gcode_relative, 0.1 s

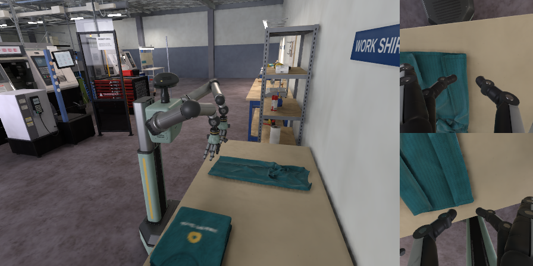R 424 -125 167, 1 0 -100, -35 -94 0, 36, tips 0 -28 145, 23 101 131, 0 26 147, -23 102 129. L 448 142 165, -1 -3 -100, 26 97 -3, 36, tips 0 28 145, 23 -99 133, 0 -26 147, -23 -103 129. Base. Camera 614 -1392 822, -21 91 -36, 98 21 -3

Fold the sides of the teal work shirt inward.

T1 G91 G1 X0.5 Y-0.1 Z-0.2 A0.0 B0.0 C0.0 S36.4
T2 G91 G1 X0.0 Y0.0 Z0.0 A0.0 B0.0 C0.0 S35.5
M100 (base) -2.0 13.1 -1.3
